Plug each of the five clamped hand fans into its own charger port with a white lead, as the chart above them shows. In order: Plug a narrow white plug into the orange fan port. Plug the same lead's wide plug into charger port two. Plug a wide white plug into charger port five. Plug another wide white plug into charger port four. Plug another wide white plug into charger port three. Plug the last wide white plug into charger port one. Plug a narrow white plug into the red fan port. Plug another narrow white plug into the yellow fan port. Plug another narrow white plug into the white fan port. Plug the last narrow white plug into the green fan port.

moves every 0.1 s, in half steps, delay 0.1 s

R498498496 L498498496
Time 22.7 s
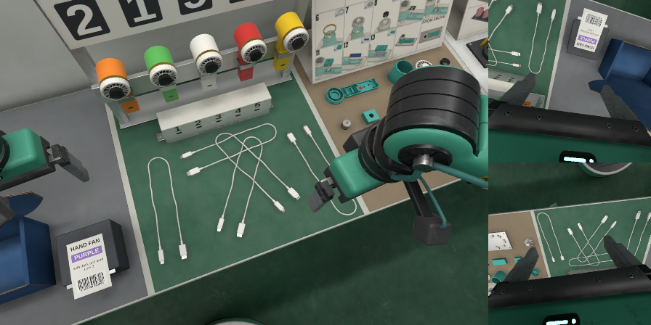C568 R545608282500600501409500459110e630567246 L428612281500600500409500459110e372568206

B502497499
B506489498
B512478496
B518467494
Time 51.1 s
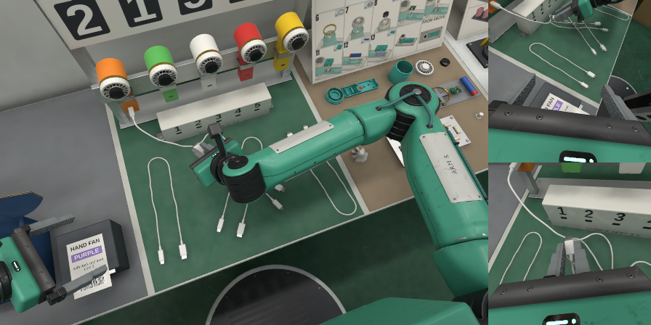C568 R478668328454564562580500559015e589632331 L433643265558565549565500424110e389613146

R512506530502530499500
R509506527500528500500
R506510522500524500500
R504512518500520500500
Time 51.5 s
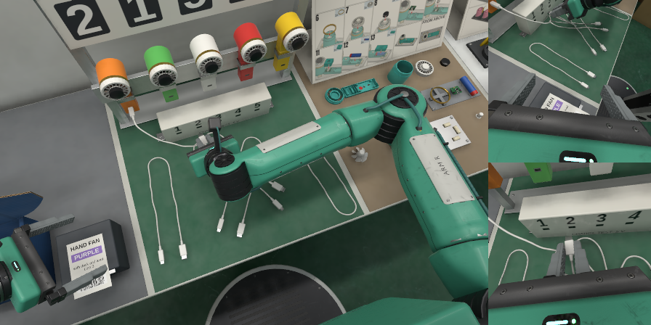C568 R480670334467564569590500543015e585632330 L433643265558565549565500424110e389613146

R501516515500514500500
R498518514
R499512507501502502500
hold
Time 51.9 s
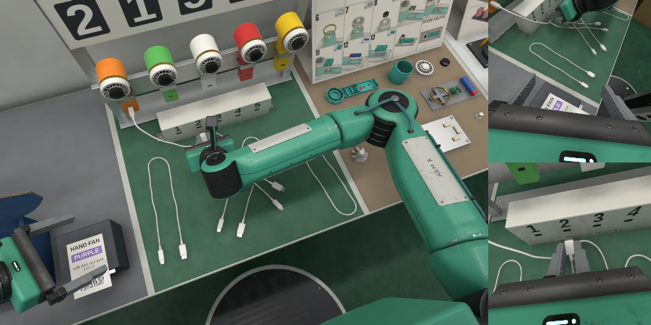C568 R479674337473564572594500535015e582635329 L433643265558565549565500424110e389613146

hold
hold
R498496505
R495496512500502500500
R495496512
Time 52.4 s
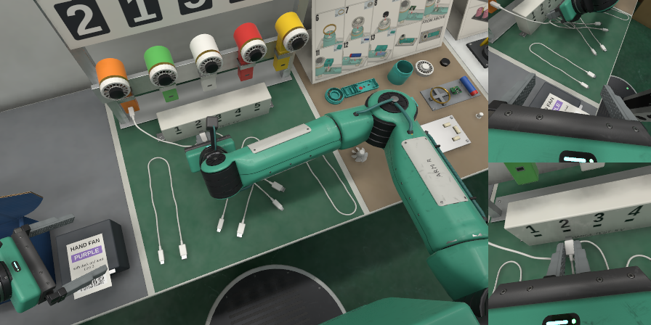C568 R479674338473564572594500535015e582635329 L433643265558565549565500424110e389613146

R497496508
R498498510
R497498512
R497498517
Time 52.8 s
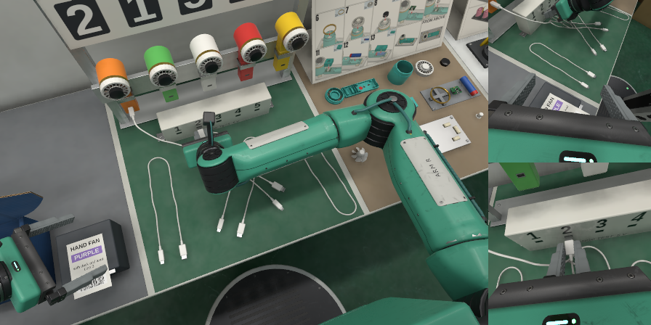C568 R478674340474564572594500534015e581635329 L433643265558565549565500424110e389613146

R495498522
R494498521
hold
R502498504
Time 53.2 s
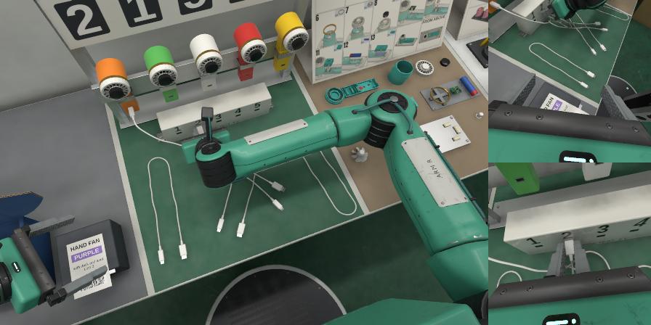C568 R477674342475565572594500534015e581635329 L433643265558565549565500424110e389613146

R503498496
R505498496
hold
hold
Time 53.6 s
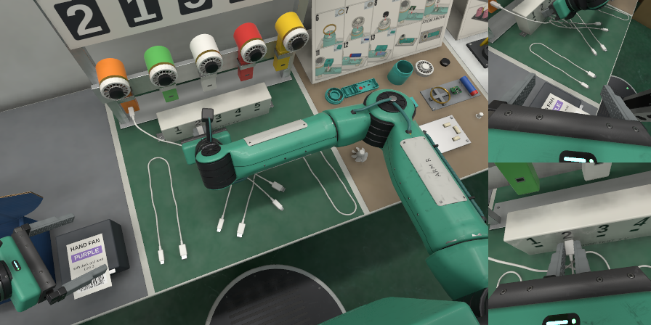C568 R477674342474564572594500534015e581635329 L433643266558565549565500424110e389613146

R503496496500500500512
hold
hold
hold
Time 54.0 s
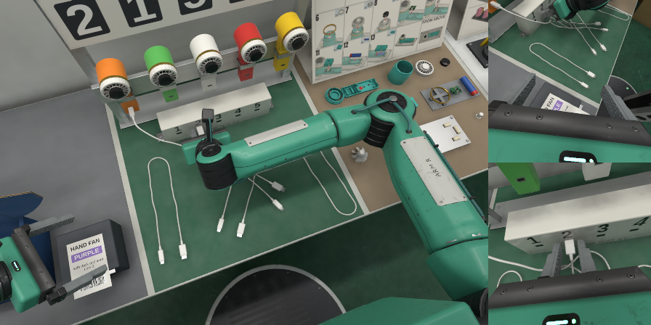C568 R477674342474564572594500534027e581635329 L433643265558565549565500424110e389613146

R507488492 L514500506498504501460
R517468480 L537502517497512504460
R537454475500492500500 L561506530496520506460
R565454477500482500500e576468514 L582508540494528510460
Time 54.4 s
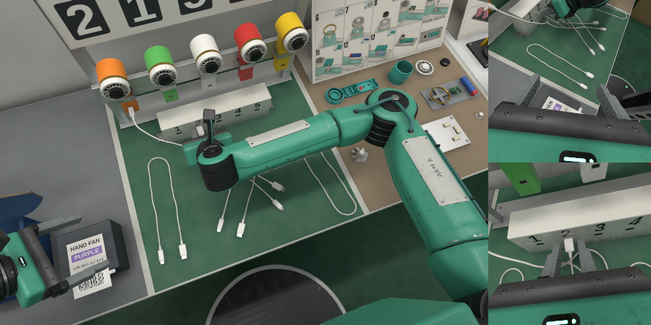C568 R479669339473564572594500535027e585633330 L438643268560566545560500420074e385612156

R586460485500474500500 L593508544493534512461
R594468492499466498500 L594508547495534512500
R598474495499462498500 L593510546496534511500e487484647
R598476495498462501500 L593510544498536510500e499480649
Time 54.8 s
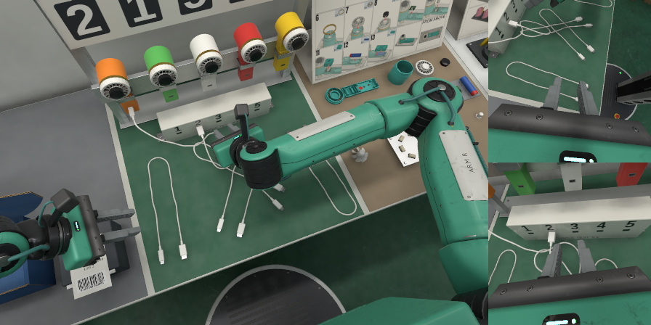C568 R498661336459564565584499554027e613626331 L458646279563573526538500407027e379610187

R598476495498462501500 L593508546499536507500
R598476495500462500500e655464444 L592510546497536504500
R598476496500462500500 L592510546500536500500
R598476496498462501500 L592510546502536499500
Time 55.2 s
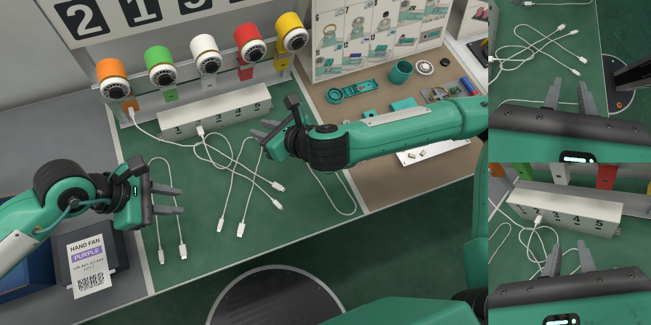C568 R519656336442564550565499576027e647619319 L478648289564576506510499401027e383608219

R598476495498462501500 L592508546501536497500
R598476495500462500500 L592508546501536493500
R598476496500462500500 L592510546499536489500e568524616
R597476497498464501500e549488445 L589510546498534487500e575524608
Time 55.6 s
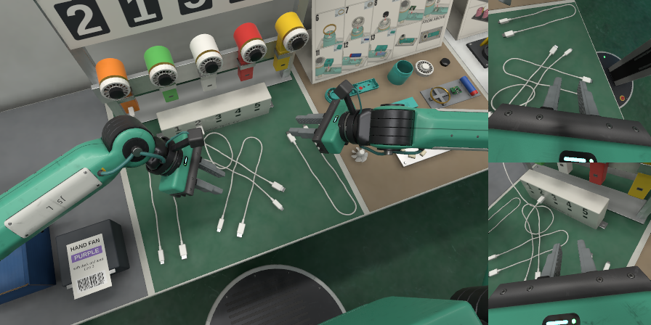C568 R538652335432564534544499590027e668614303 L496650299566575490486500401027e393611240

R597476497498464501500e563494416 L584518544497534486500
R598474495499462503500e554498418 L578532542496534487500
R595474494501464502500 L564550531497528488500
R587476495500468500500 L538570519498520492500
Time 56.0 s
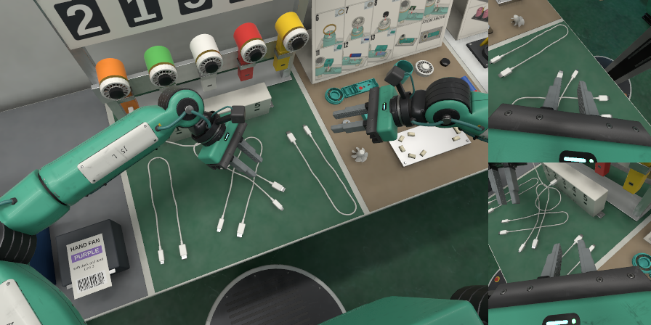C568 R562646335424564512515500599027e685612279 L517657310567567467457499410027e414621265

R573480495500476500500 L515572508497510495500
R556484495500486500500 L503560501499504498500
R536490496 L499538498
R514496497
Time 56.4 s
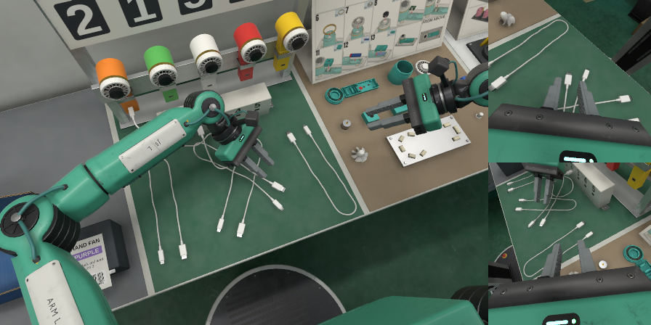C568 R577643334423564501500499600027e689612271 L521671312566564461450500414027e419630267

hold
hold
R499498498
L498498496
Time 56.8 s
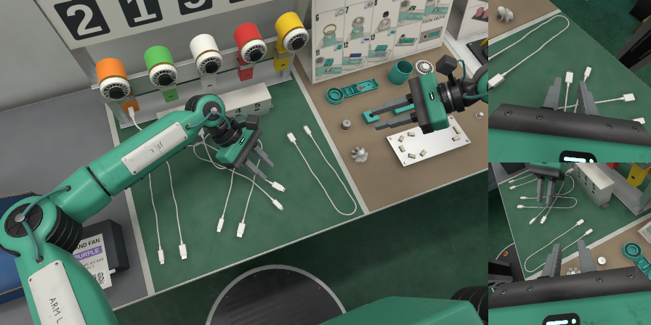C568 R578643334423564500500499600027e689612271 L521672312566564461450500413027e419630267

hold
R496498497 L497500495
hold
L496498497
hold
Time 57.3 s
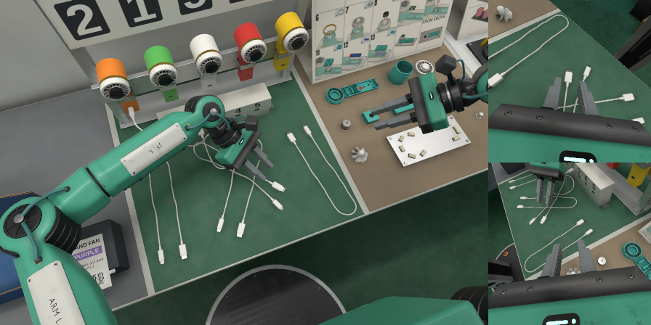C568 R578643334423564500500499600027e689612271 L521672312566564462450500413027e418630267

hold
L516512488
L532524478
L533530477
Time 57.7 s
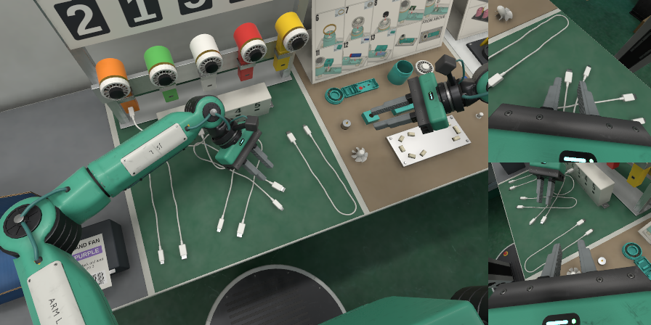C568 R578643334423564500500499600027e689612271 L523674310566564461450500413027e420632268

L525532483
L516530488
L507526492
L505520496
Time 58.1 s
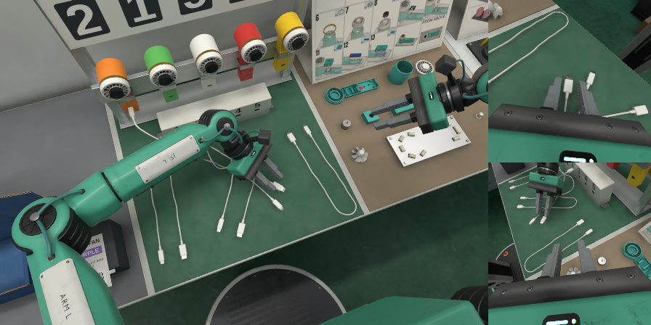C568 R578643334423564500500500600027e689612271 L528681308566564461450500413027e421636268

L503514496
L501506497e504498505
hold
hold
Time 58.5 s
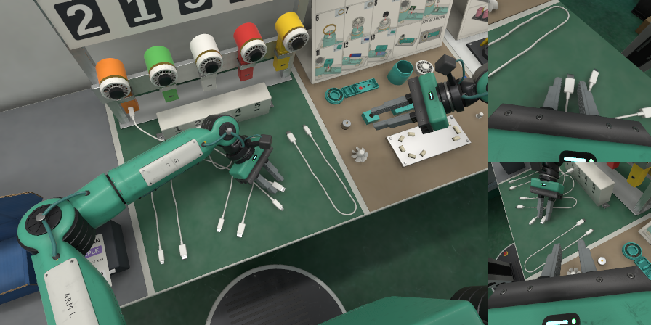C568 R578643334423564500500500600027e689612271 L529684307566564462450500413027e422636268

L498498496502500499473
hold
hold
hold
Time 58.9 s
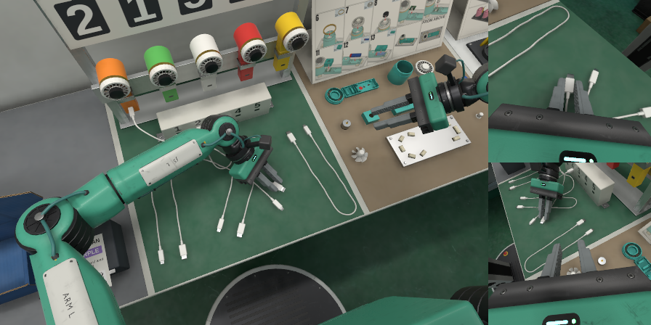C568 R578643334423564500500499600027e689612271 L528684307567564462450500413015e422636268

L499496498
L499482498500496500500
L499466498500488500500
L500464500500478500500
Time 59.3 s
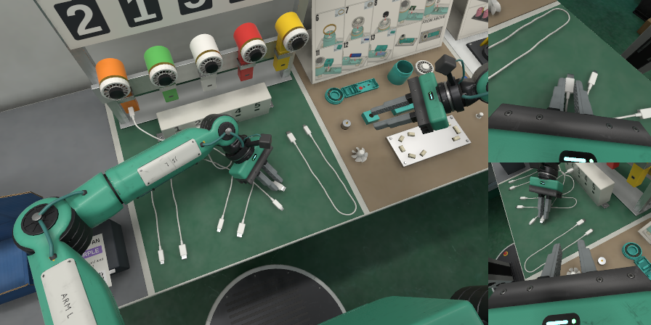C568 R578643334423564500500500600027e689612271 L529681307567564463452500412015e421635268

L499468503500472500500
L498472505500466500500
L495476509500462500500
L497478512500462500500
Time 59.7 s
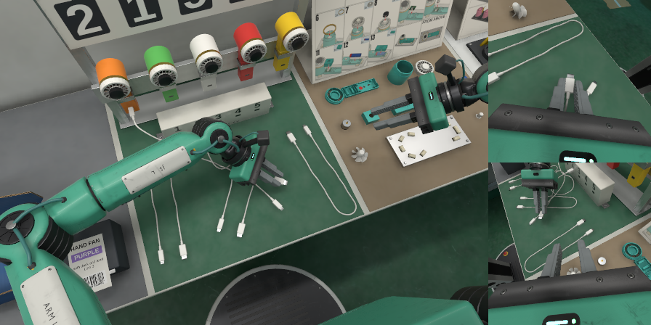C568 R578643334423564500500500600027e689612271 L528674309574564483477500403015e413629263

L498480514500462500500
L495482518502462499500e481462489
L494484521502462499500
L494488521500462500500
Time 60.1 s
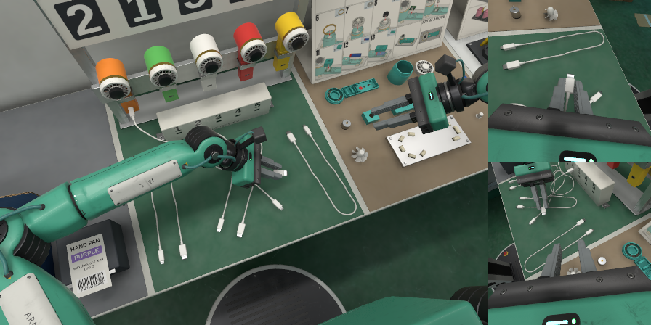C568 R578643334423564500500500600027e689612271 L528671313577564502503500400015e409624261

L494490521500462500500
L494492523500462500500
L493494526501462502500
L494496525501462502500
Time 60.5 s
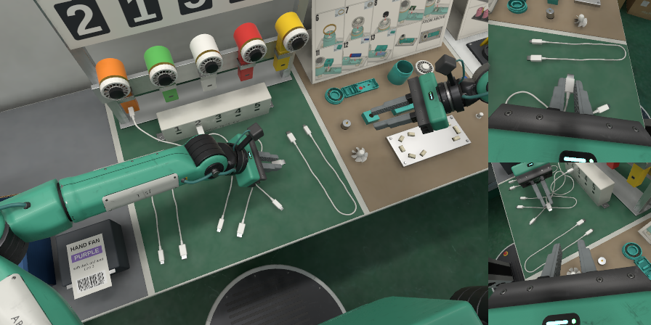C568 R578643334423564500500499600027e689612271 L527669318573564524531500405015e408612260

L495496522500462500500e517464512
L494496521498462501500
L493498521500462500500
L493498526502460499500
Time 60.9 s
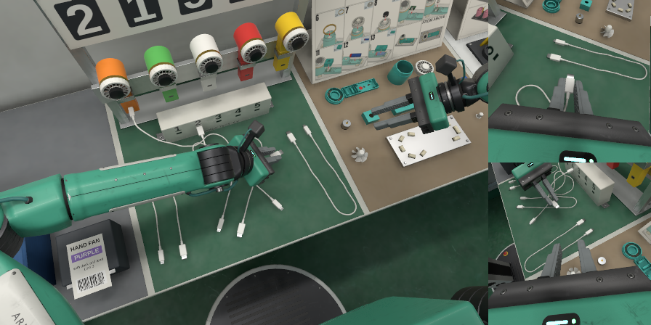C568 R578643334423564500500500600027e689612271 L526669324561565545560500420015e410608262

L493498526502460499500
L494496525500460500500e515546513
L494496523500460500500e521538516
L494498523502462499500e524534517
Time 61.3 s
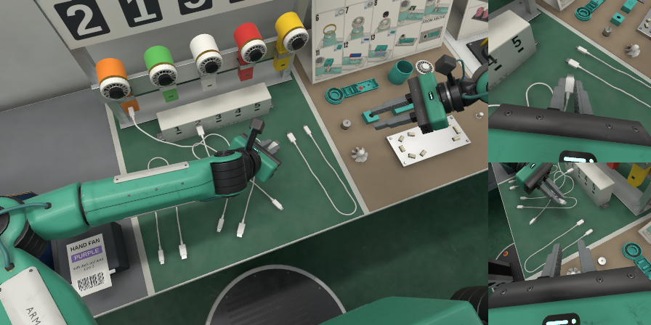C568 R578643334423564500500499600027e689612271 L524668330545565562581500441015e413620265

L492500524502462499500e530530521
L492498524501462502500e535522525
L493500521501462502500e540518527
L493500521500462500500e542518526
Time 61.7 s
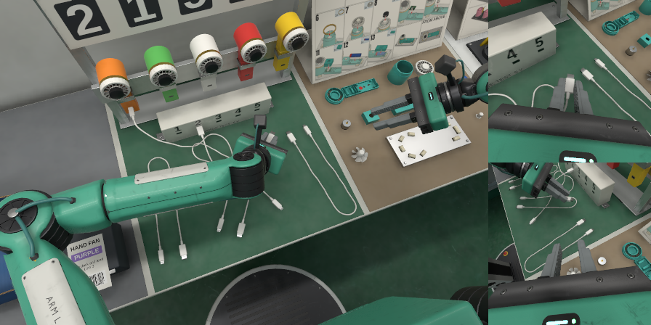C568 R578643334423564500500500600027e689612271 L523669336528564571593500463015e418624268

L493500521500462500500e544514527
L493500521501462502500
L493500521501462502500
L493502521500462500500
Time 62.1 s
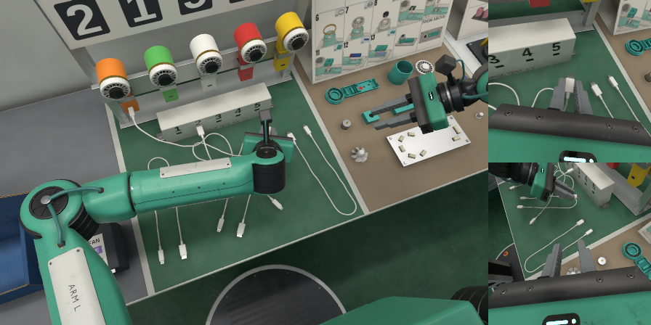C568 R578643334423564500500499600027e689612271 L521669341506564576600500492015e427627274

L493502521500462500500
L492504520501464502500
L493506517501468502500
L493508517500472500500e537502516
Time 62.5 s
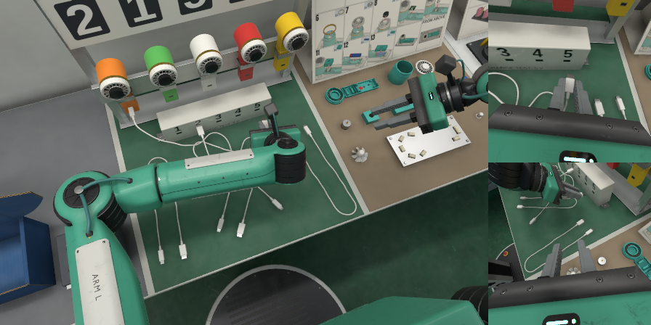C568 R578643334423564500500500600027e689612271 L520671346482564574597501523015e440631280

L491510518500478500500e529488515
L491512518500486500500e521480512
L493514517502492499500e512486507
L494510510
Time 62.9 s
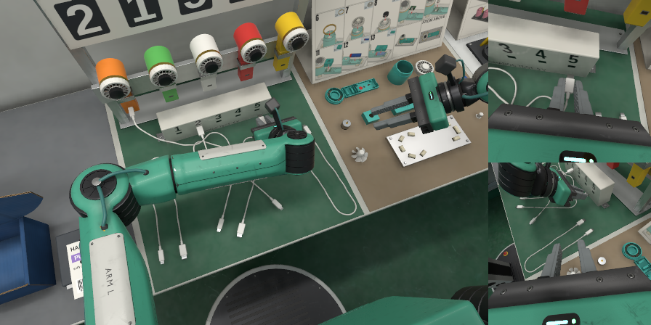C568 R578643334423564500500499600027e689612271 L518674351473564572594500535015e445628282

L496502502500500500500
hold
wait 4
L501498497
hold
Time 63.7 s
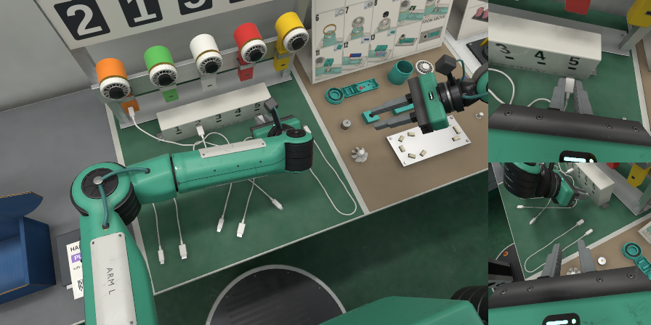C568 R578643334423564500500500600027e689612271 L518674351473564572594500535015e445628282

L499498498
hold
hold
L495498504505498502500e506492504
L495496512508496503500e510482506
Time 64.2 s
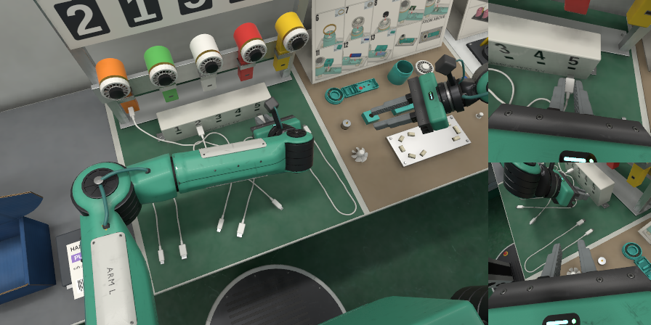C568 R578643334423564500500500600027e689612271 L518674352473564572594500535015e445628282

L496496511e510480506
L497496508e507478505
L495498507
L494498510
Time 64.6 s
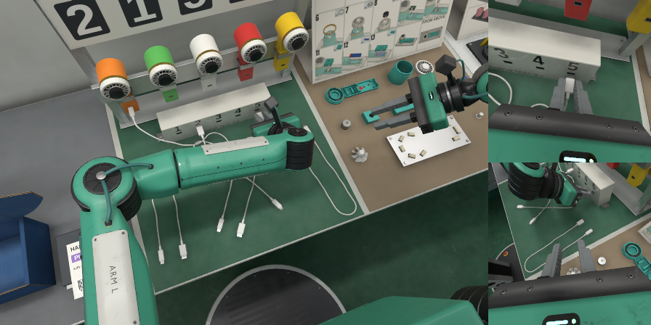C568 R578643334423564500500500600027e689612271 L517674354471561573593500536015e446624284

L490498516
L488498521
L490498520
hold
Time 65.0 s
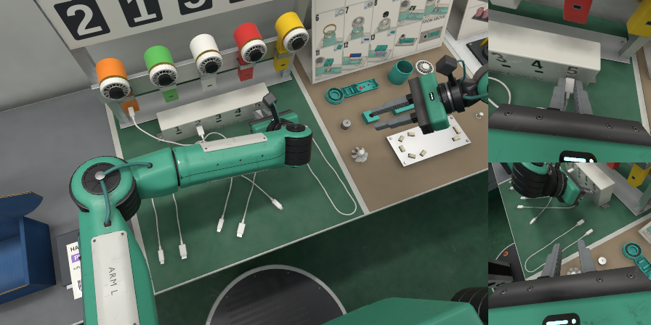C568 R578642334423564500500499600027e689612271 L516674357472563573593500536015e446623283

L495498503
L498498496
L499498494
hold
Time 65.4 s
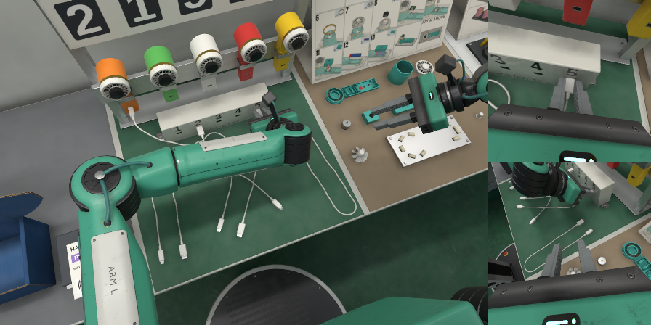C568 R578643335423564500500500600027e689612271 L516674357472562573593500536015e446623283

hold
L498498496500500500512
hold
hold
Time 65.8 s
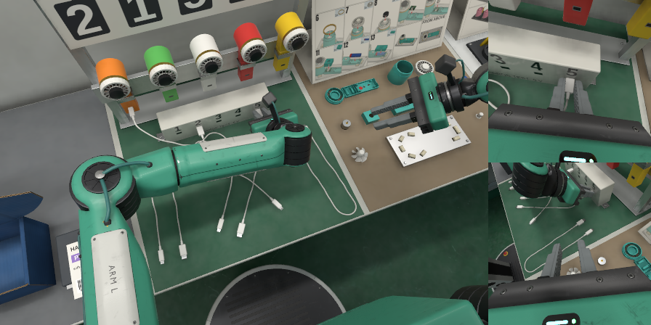C568 R578643334423564500500500600027e689612271 L516674356472561574593500536018e446623283

hold
L504488489500498500500
L511470477
L528460462500496500500
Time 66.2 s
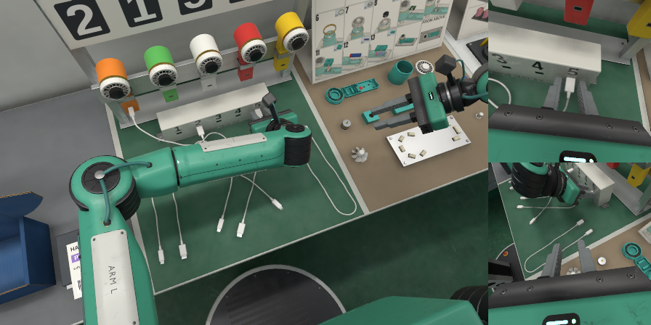C568 R578643334423564500500500600027e689612271 L517673356471562573593500536027e446623284

L551462449497494499500e541468516
L568474443497492499500e566452521
L577484443497492499500e582448522
L576498445497492499500e584474517
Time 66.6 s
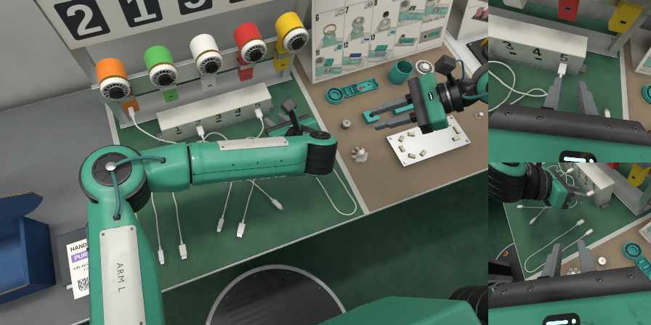C568 R578642334423564500500500600027e689612271 L529666344468563571591500541027e459613288

R498498496 L568512451497492499500e577504511
L550522465499494498500e556522506
L526532481499496498500
L509528491
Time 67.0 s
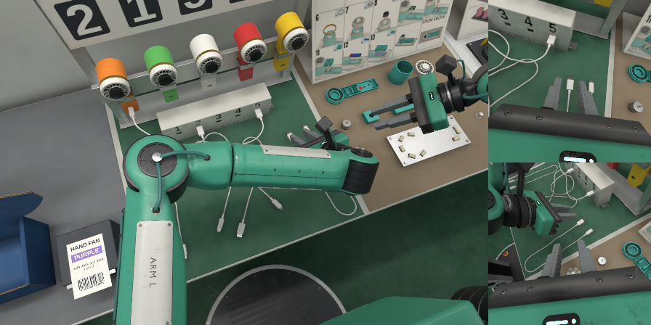C568 R578642334423564500500500600027e689612271 L542669336465564569589500545027e470614289

L501514497
L499500498
hold
hold
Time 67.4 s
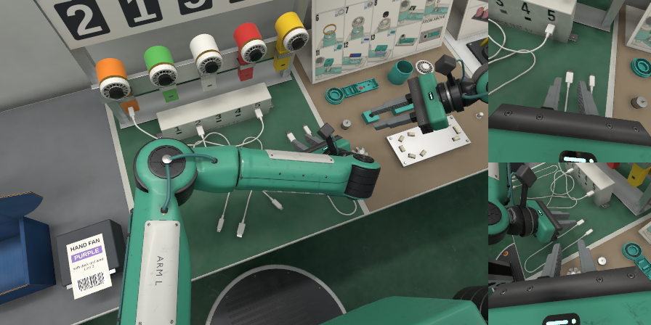C568 R578643334423564500500500600027e689611271 L543673335465564568589500546027e472617289

L492510515
L484522530500498500500
L484528530
L489528523
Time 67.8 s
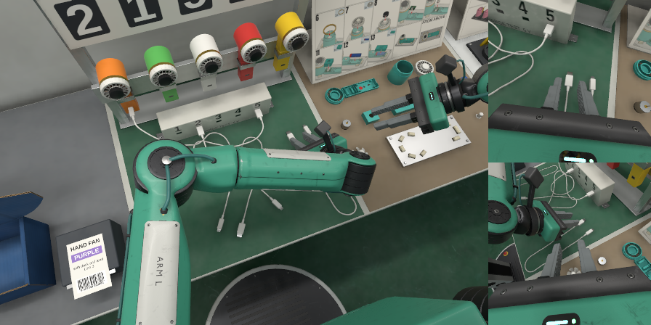C568 R578642334423564500500499600027e689611271 L542675339465564568589500546027e471618289

L493526512
L495522504
L496518502500500500500
L498512501
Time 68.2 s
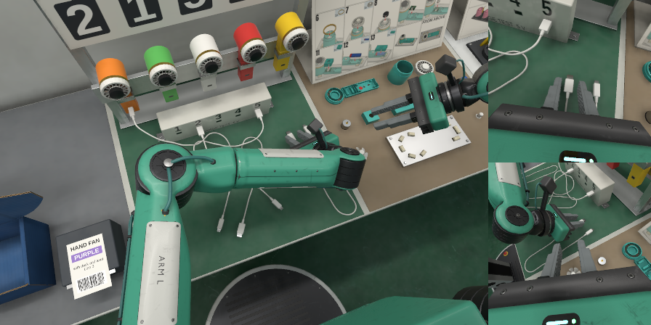C568 R578643334423564500500499600027e689611271 L540681342464564568589500547027e471622289

L499506498
hold
hold
L499496498500500500473
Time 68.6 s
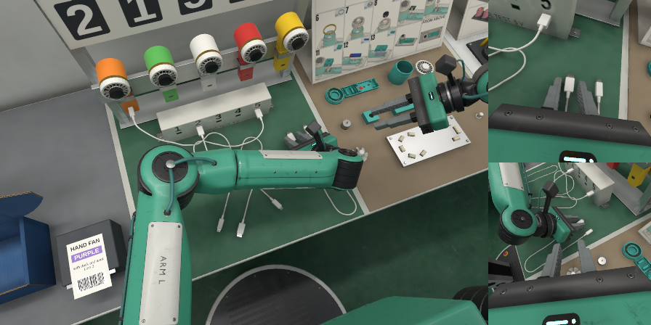C568 R578643334423564500500500600027e689611271 L540684343464564568589500547027e471623289

hold
hold
hold
L499496498
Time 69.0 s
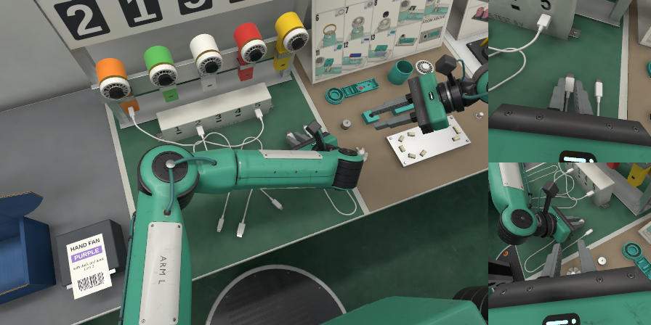C568 R578643334423564500500500600027e689611271 L540683343464564568588500547015e472623289

L499482498
L496464497496500497500
L488448497488502495500
L474442497482506491500
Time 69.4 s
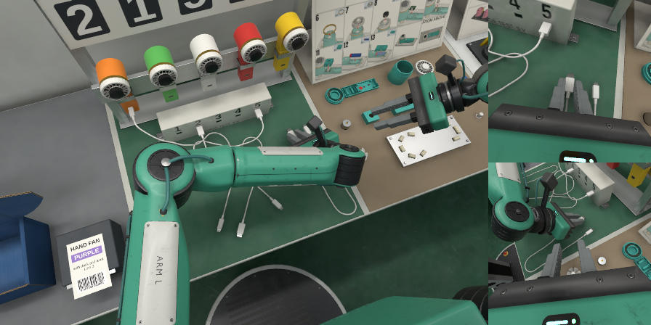C568 R578643334423564500500500600027e689611271 L539677343466568565589501546015e468619289

L449450496482508491500
L426464494485508492500
L412480494494508496500
L410492493504508503500
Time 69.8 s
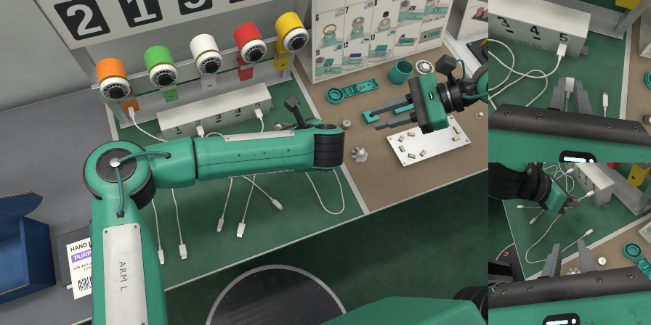C568 R578642334423564500500500600027e689611271 L524669342474576560592500540015e450614285

L420502495512506505500
L429506501517506507500e442492477
L444512509517506507500e461494484
L461518515514504506500
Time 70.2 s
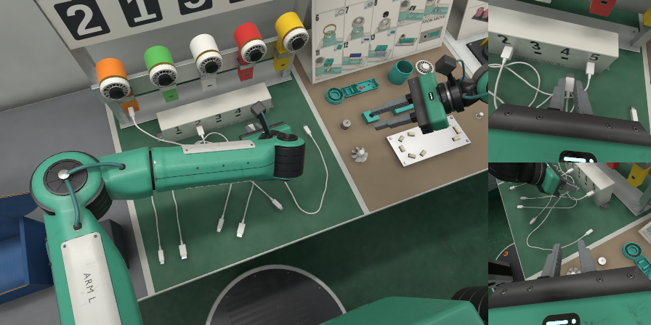C568 R578643334423564500500499600027e689612271 L510670342474568568593500536015e438613281

L477520516
L487516515504500500500
L495508509
L498502501
